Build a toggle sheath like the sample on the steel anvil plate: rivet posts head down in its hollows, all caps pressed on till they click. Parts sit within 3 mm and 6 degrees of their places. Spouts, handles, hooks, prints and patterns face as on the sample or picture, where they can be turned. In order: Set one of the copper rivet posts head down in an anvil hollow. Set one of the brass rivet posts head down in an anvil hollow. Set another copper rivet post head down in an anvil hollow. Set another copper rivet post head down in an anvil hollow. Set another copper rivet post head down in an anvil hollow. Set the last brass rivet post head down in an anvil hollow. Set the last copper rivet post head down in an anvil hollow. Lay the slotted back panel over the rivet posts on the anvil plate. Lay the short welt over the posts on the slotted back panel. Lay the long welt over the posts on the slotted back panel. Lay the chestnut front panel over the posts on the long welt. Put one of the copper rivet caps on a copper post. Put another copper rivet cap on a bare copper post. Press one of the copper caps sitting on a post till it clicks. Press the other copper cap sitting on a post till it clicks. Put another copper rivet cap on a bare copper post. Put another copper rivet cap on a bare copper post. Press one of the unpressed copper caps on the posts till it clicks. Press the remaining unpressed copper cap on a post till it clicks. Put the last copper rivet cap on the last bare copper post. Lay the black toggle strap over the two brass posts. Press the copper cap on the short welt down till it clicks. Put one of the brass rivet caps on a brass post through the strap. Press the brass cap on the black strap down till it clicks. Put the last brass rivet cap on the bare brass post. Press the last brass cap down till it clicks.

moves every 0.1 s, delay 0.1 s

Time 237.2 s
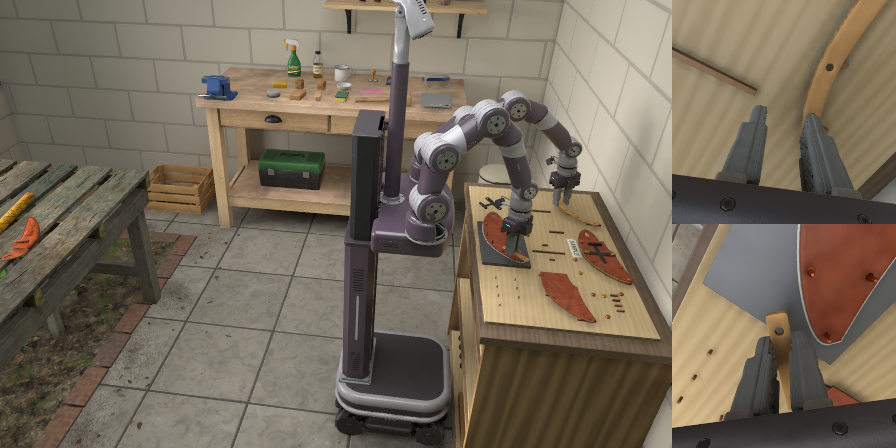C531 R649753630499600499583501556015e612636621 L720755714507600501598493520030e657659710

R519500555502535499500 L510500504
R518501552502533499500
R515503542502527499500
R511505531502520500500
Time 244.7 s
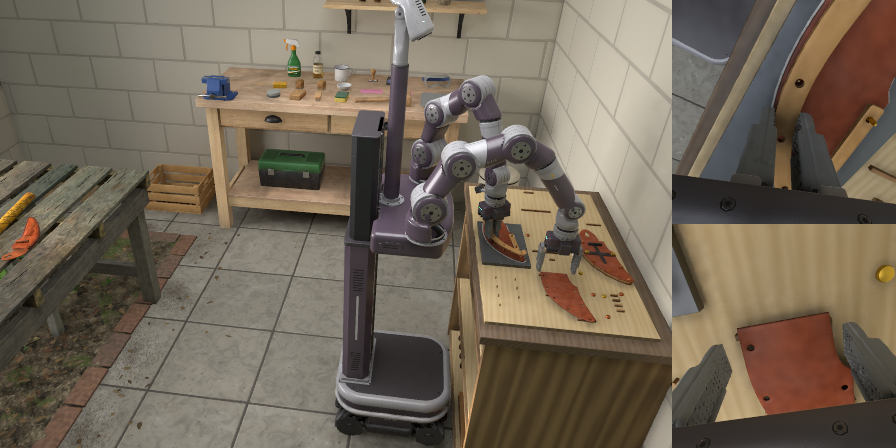C531 R680760611500600501599500485094e632651612 L642756658508600501597492522018e616636679

R500512500 L500507501
R499507500 L499507501
R500503500 L499507501
L499506501
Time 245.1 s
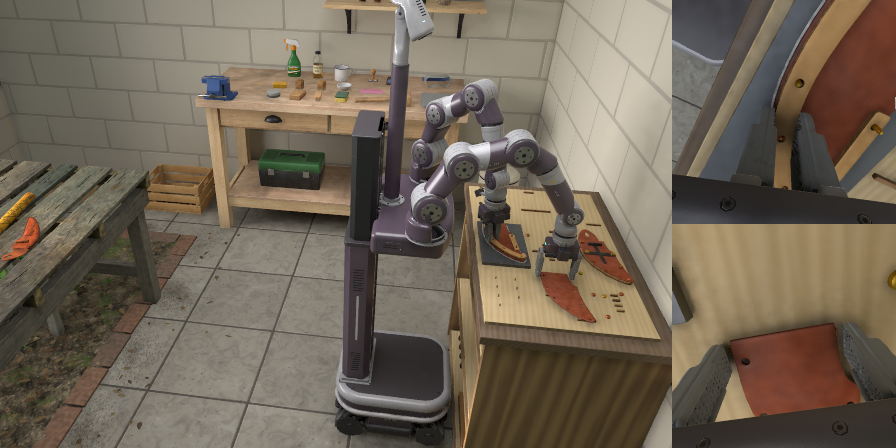C531 R680764611500600501599500485094e634654612 L642760658508600501597492522018e618638677

R499499501 L499504500
hold
hold
hold
L499500501500500500510
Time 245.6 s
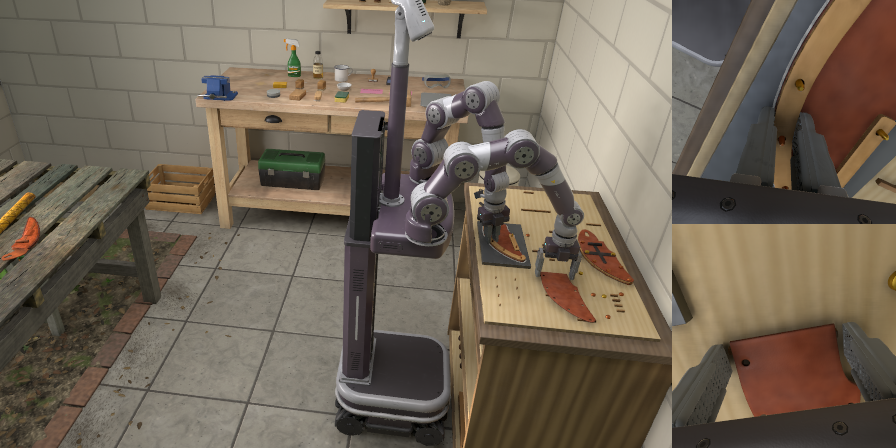C531 R680765611500600501599500485094e634654612 L642761658508600501597492522018e619640676

hold
hold
hold
R499499500500500500460 L499498500
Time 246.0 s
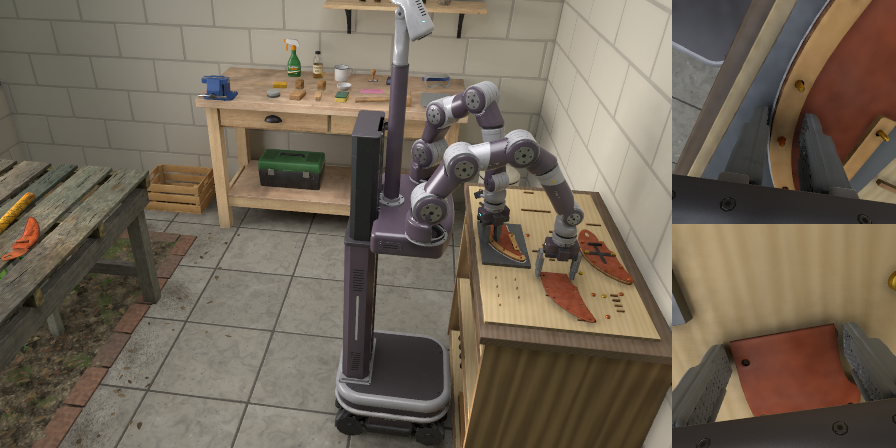C531 R680765611500600501599500485094e634654612 L642761658508600502597492522028e619640676

R499499500500500500460 L499495500
R501499500500500500460 L500491501
R500496500499500500490 L501484504
R499491501499500500490 L502479509
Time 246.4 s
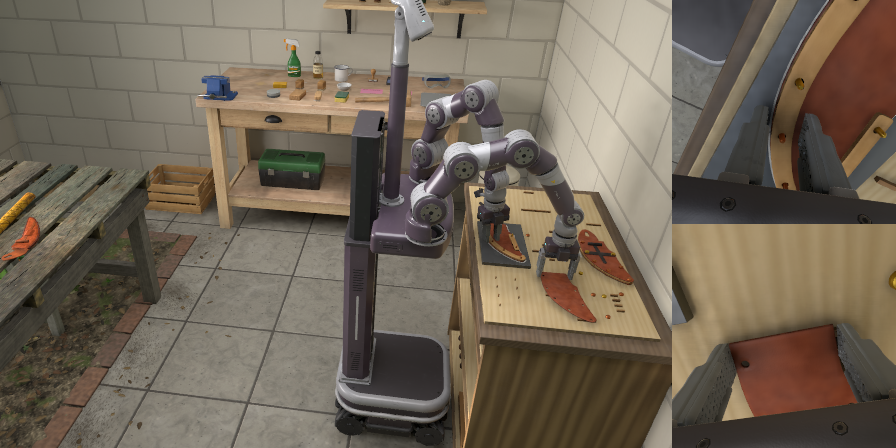C531 R680764611500600501599500485085e634654612 L642759658508600502597492522028e618638677

R498483502500500500490 L505480522
R497477505 L509485535500500501500
R494477514 L514491547
R489481526 L516496556500500502500
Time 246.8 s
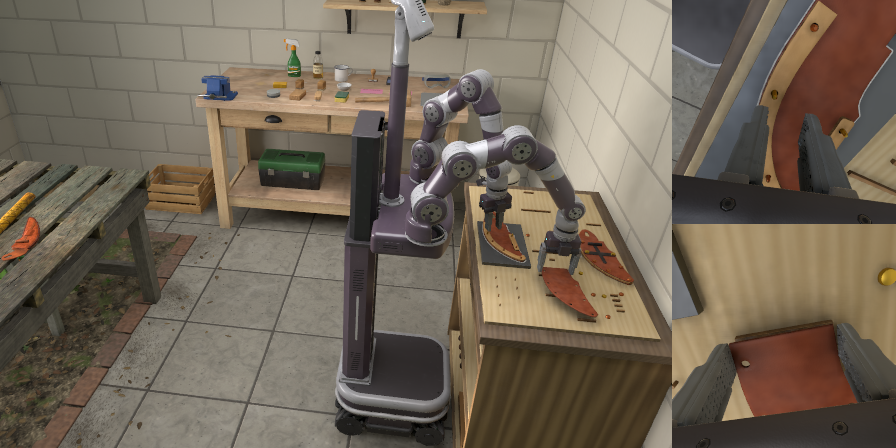C531 R680758611500600501599500485085e632651613 L644752667507600501597493522028e616633686

R483488539 L517497560
R479495549500500500500 L517497560501500501500
R476498555 L517497560501500501500
R476499556 L517497561501500502500
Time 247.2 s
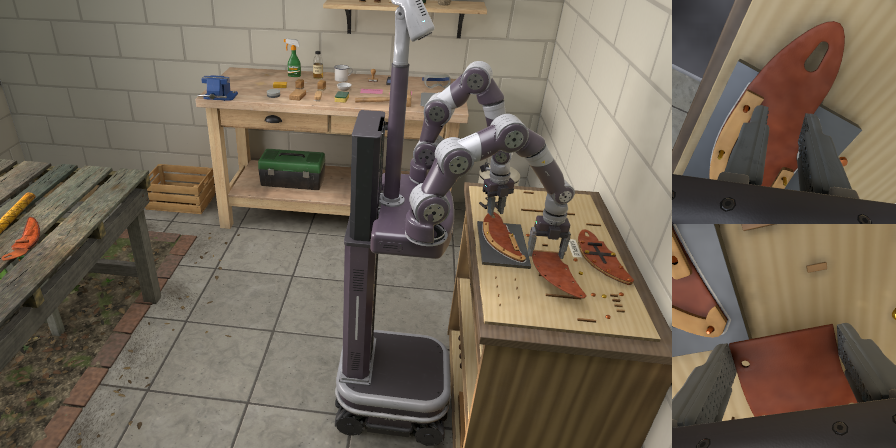C531 R675753623500600500599500485085e626645621 L650751687505600500598495522028e619630699

R476500557 L517497561
R475500557 L517498560502500501500
R475499556 L515498556502500501500
R475499556 L514498550502500501500
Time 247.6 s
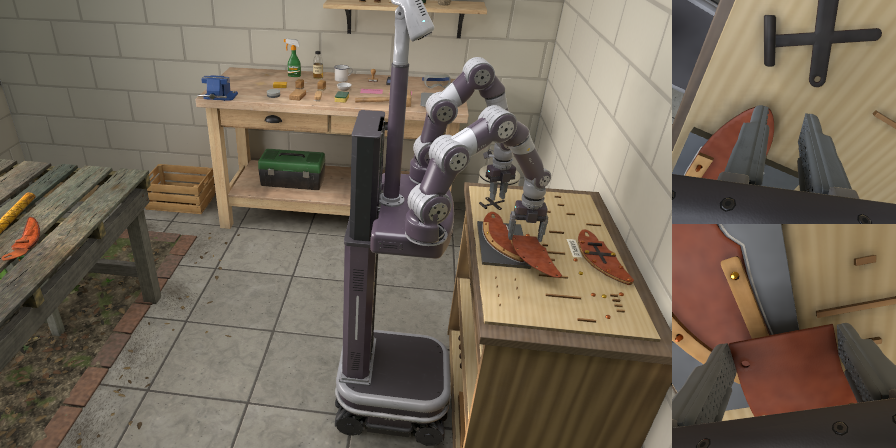C531 R665753647500600499599499485085e620644633 L657749713503600499598498521028e623631712

R475500555 L510498536502500501500
R477501552 L506499522
R481503543 L502499510
R485505532
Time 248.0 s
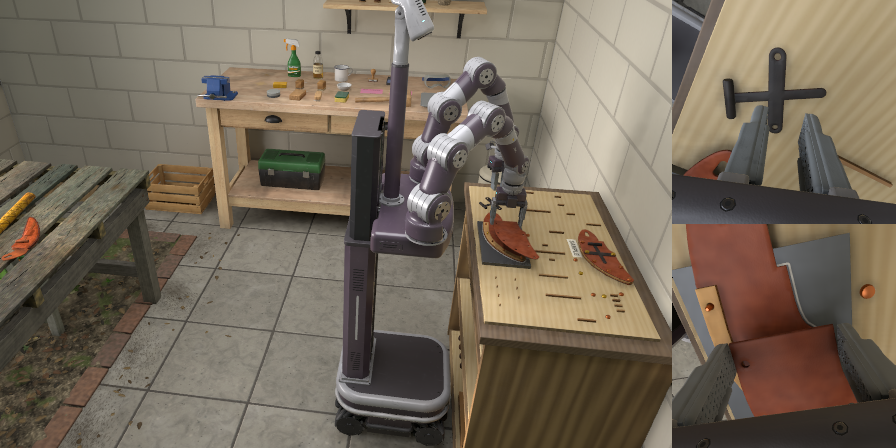C531 R654753673500600499599500485085e616645645 L663749732500600499598500521028e626633720

R491506518
R496505507501500500500
R498503501
hold
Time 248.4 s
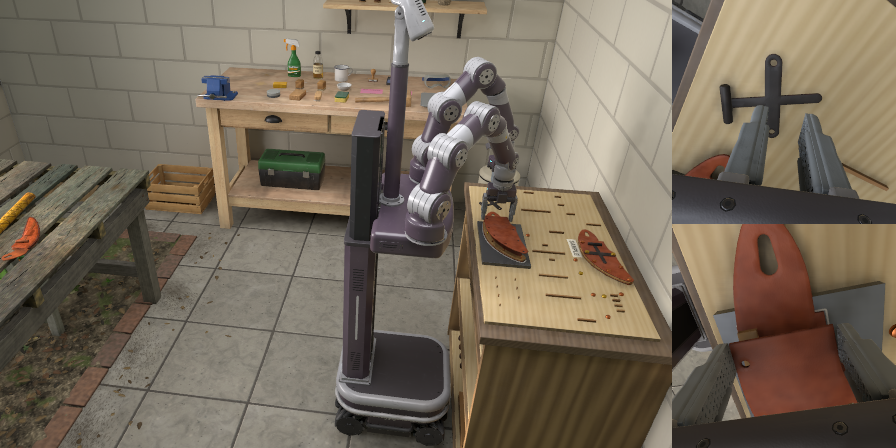C531 R650756682500600500599500485085e615647650 L663749733500600500598499521028e627633720

hold
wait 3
R499499498 L499498499
L499498498
hold
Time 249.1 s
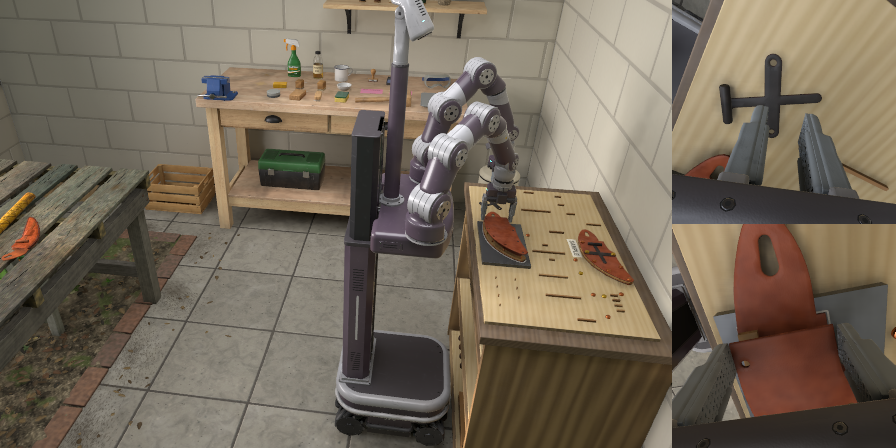C531 R650756682500600500599500485085e615647650 L663749733500600500598499521028e626633720

hold
hold
R499501500
R499502499500501500500
R499504499
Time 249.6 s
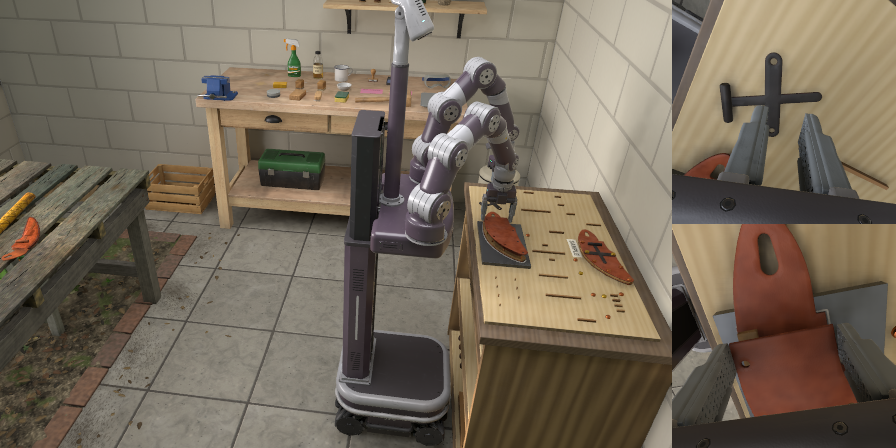C531 R650756682500600500599500485085e615648650 L663749732500600500598499521028e626633720

R499506499500501500500
R499507499500501500500
R500507499
R500505499
